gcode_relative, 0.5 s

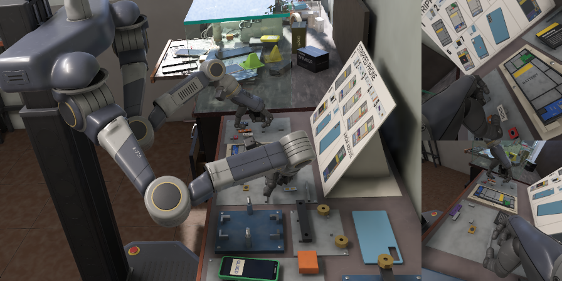R 477 -149 20, -35 -1 -94, 11 99 -5, 9, tips 18 30 106, 18 64 108, 6 43 74, -10 40 66, -22 39 59. L 442 161 25, 0 0 -100, -100 0 0, 31, tips 16 -15 108, 16 -79 108, 7 -43 74, -10 -40 66, -21 -39 60. Base. Camera 492 -1100 765, -13 84 -52, 99 8 -11

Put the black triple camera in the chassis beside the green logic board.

T1 G91 G1 X0.0 Y0.0 Z0.0 A0.0 B0.0 C0.0 S8.8
T2 G91 G1 X-35.3 Y64.7 Z-8.7 A0.0 B-0.1 C0.2 S30.5
